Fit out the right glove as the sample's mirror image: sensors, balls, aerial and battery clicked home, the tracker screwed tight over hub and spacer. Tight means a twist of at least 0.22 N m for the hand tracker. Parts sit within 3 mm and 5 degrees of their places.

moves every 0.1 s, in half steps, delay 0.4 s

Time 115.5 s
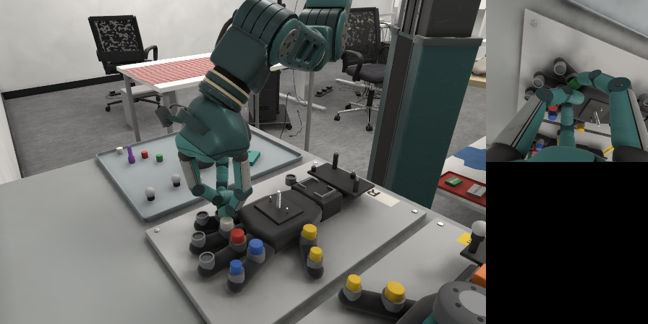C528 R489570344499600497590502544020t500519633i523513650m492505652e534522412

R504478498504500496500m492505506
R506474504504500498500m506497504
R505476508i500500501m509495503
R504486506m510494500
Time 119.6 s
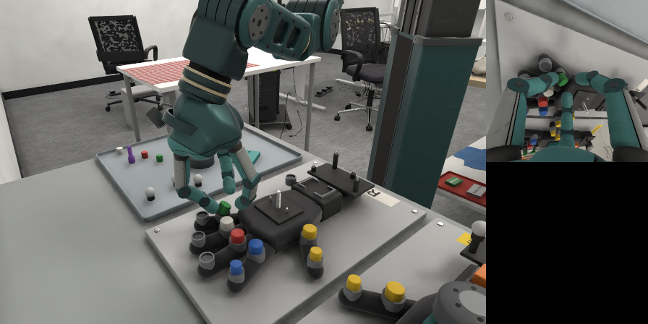C528 R492568348519598509588479542030t500476653i521512652m480512652e529517407

R498506500
R496506500
hold
R498504500t500501500
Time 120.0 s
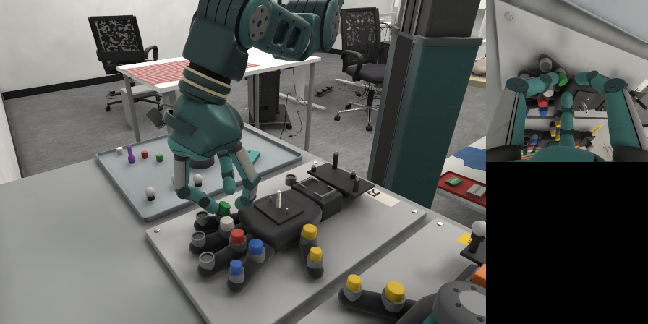C528 R492568347519598509588479542030t500476652i521512652m480512652e529517407

hold
hold
hold
R496496498t500502499i497498499m502499499
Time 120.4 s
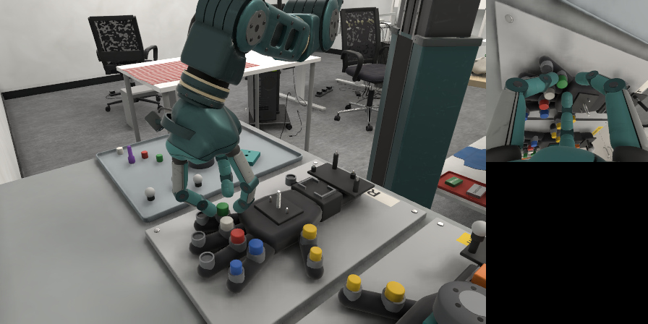C528 R491569347519598509588479542031t500476652i521512652m480512652e528517407

R494494498500500502500t500511496i486492494m513492494
R498494496495500510500t500520490i475486485m524486486
R502494494490500519500t500500501i499499500m501500500
R504488498488500525500t500492505i510506506m490506506
R502484500488500523500t500489506m489507507
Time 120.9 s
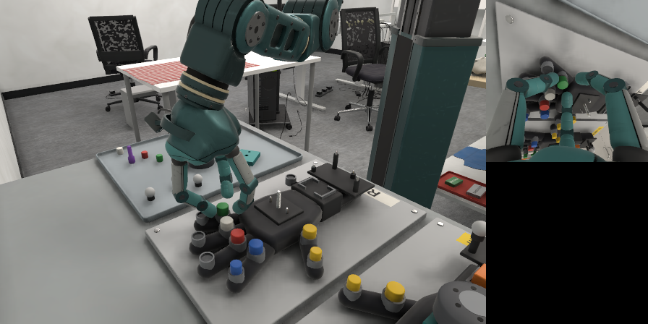C528 R491569347519598509588479542029t500477652i520512652m480511652e528516406

R500490502493500513500t500495502i507504503
R498496500498500506500
hold
hold
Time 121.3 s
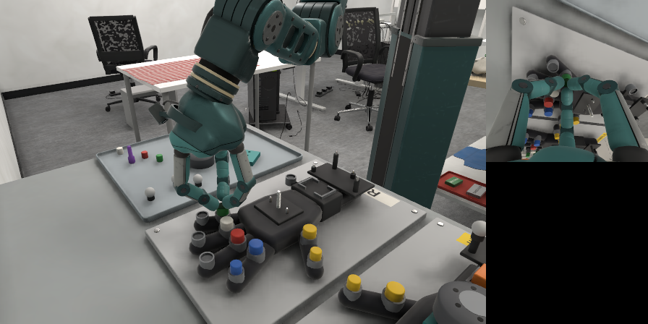C528 R490568346506600503590493543013t500483651i512507649m488507649e532520410

Rt500504499i498499500m503498499
Rt500506499i496498500m505497499
Rt500506500m505497500
Rt500504500i496498500m504498500
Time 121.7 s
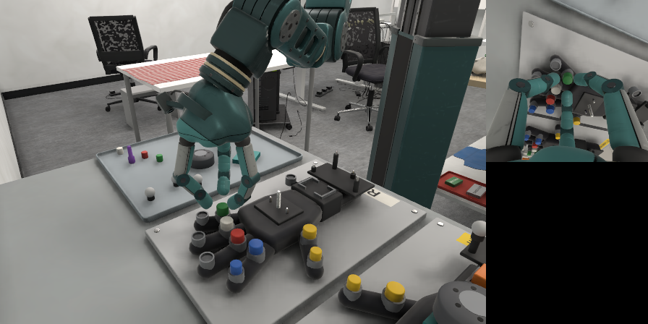C528 R490566346500600500590500543026t500478653i518511652m482510653e534522412

Rt500504500i496497500m504498500
Rt500505500i496498500m505497500
Rt500505500i495497500
Rt500505500i495497500m505497500
